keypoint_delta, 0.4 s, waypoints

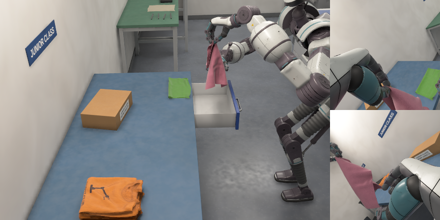R 288 878 1940, 20 8 -98, -97 -14 -21, 46, tips 22 25 153, 30 91 154, 5 91 154. L 223 642 1770, -30 93 22, 74 37 -57, 0, tips 21 -51 151, 29 -68 154, 6 -65 152. Base. Camera 1892, -2 51 86, 100 4 0

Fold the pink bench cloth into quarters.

R494509487510463502501467499t500500500i500500500 L490472492511499511516499517t503481492i500515494m500504498
